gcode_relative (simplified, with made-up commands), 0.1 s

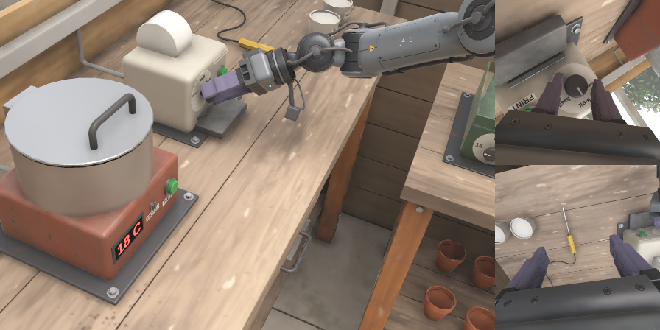R 556 -109 1189, 0 0 -100, 0 100 0, 94. L 630 177 989, 79 40 -46, 1 75 66, 44. Camera 250 968 1584, 26 -70 -66, -91 -41 8

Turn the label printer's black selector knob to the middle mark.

T1 G91 G1 X0.0 Y-0.1 Z0.0
T2 G91 G1 X0.1 Y-0.3 Z0.4 A0.0 B0.0 C0.0 S48.8
